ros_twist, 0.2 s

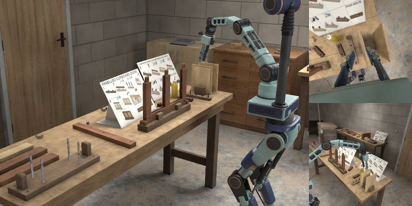R 649 -293 280, 25 -1 -97, -1 -100 1, 45. Base. Camera -728 2295 905, 54 -78 -32, -82 -57 0

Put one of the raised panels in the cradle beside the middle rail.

twist: {linear: {x: 0.001, y: -0.008, z: -0.043}, angular: {x: 0.00, y: 0.00, z: 0.00}}
gripper: {position: 0.045}
cmd_vel: {linear: {x: 0.000, y: 0.000}, angular: {z: 0.00}}
